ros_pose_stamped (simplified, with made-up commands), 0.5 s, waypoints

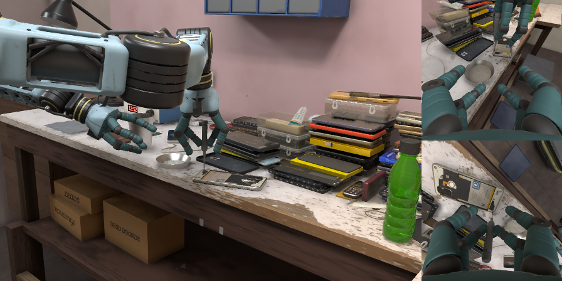R 575 -204 786, 15 4 -99, -70 71 -8, 44, tips 19 -30 131, 19 30 131, -19 9 128, -19 -14 131. L 514 -62 778, 52 -74 -42, -82 -57 0, 87, tips 19 52 131, 19 -51 131, -19 -18 131, -19 18 131. Camera -100 -897 1070, 68 68 -27, 71 -71 1
right_pose: {position: {x: 0.5746, y: -0.2038, z: 0.7858}, orientation: {x: -0.378, y: 0.922, z: -0.012, w: 0.079}}
right_gripper: {position: 0.0437}
right_thumb: {thumb_x: 0.0187, thumb_y: -0.0300, thumb_z: 0.1313}
right_index: {index_x: 0.0186, index_y: 0.0299, index_z: 0.1313}
right_middle: {middle_x: -0.0186, middle_y: 0.0093, middle_z: 0.1285}
right_ring: {ring_x: -0.0186, ring_y: -0.0144, ring_z: 0.1311}
left_pose: {position: {x: 0.5136, y: -0.0619, z: 0.7776}, orientation: {x: 0.749, y: -0.389, z: 0.476, w: 0.247}}
left_gripper: {position: 0.0865}
left_thumb: {thumb_x: 0.0186, thumb_y: 0.0515, thumb_z: 0.1309}
left_index: {index_x: 0.0186, index_y: -0.0512, index_z: 0.1309}
left_middle: {middle_x: -0.0186, middle_y: -0.0184, middle_z: 0.1310}
left_ring: {ring_x: -0.0186, ring_y: 0.0180, ring_z: 0.1311}

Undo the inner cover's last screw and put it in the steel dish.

right_pose: {position: {x: 0.5791, y: -0.2066, z: 0.7852}, orientation: {x: -0.488, y: 0.870, z: -0.004, w: 0.078}}
right_gripper: {position: 0.0439}
right_index: {index_x: 0.0186, index_y: 0.0301, index_z: 0.1312}
right_middle: {middle_x: -0.0186, middle_y: -0.0051, middle_z: 0.1218}
right_ring: {ring_x: -0.0186, ring_y: 0.0039, ring_z: 0.1232}
left_pose: {position: {x: 0.5139, y: -0.0617, z: 0.7774}, orientation: {x: 0.749, y: -0.389, z: 0.476, w: 0.248}}
left_gripper: {position: 0.0864}
left_thumb: {thumb_x: 0.0186, thumb_y: 0.0512, thumb_z: 0.1311}
left_index: {index_x: 0.0186, index_y: -0.0511, index_z: 0.1309}
left_middle: {middle_x: -0.0186, middle_y: -0.0184, middle_z: 0.1304}
left_ring: {ring_x: -0.0186, ring_y: 0.0184, ring_z: 0.1304}
